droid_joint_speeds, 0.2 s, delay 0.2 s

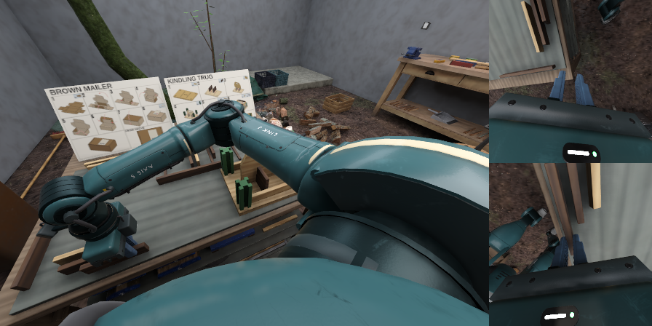R joints 85 7 -97 94 -95 83 17, 392 50 59, 0 1 -100, 94 -33 0, 11. L joints 86 74 -75 114 -79 90 -94, 406 300 184, 7 -22 -97, -70 68 -20, 20. Torso joints 416. Base. Head -43 43. Camera 91 -56 490, 54 -49 -68, -68 -74 0

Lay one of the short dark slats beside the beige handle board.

[0.06, 0.01, 0.06, 0.01, 0.06, 0.06, 0.00, 1.00, 0.00, 0.00, 0.00, 0.00, 0.00, 0.00, 0.00, 0.82, 0.000, 0.000, 0.000, 0.00, 0.00, 0.00]
